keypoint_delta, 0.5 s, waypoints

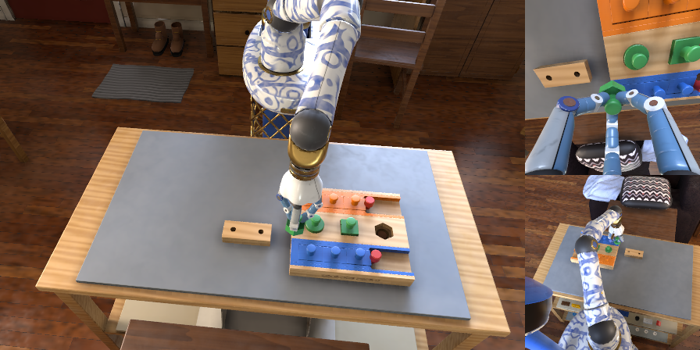R 81 712 484, -3 100 -9, 73 -4 -69, 12, tips 0 -13 144, 12 7 145, -13 7 144. Base. Camera 843, 0 76 65, 100 -1 0

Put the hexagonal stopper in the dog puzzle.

R689499510516499504502501524t500516491i479485485m520490487 B500500500
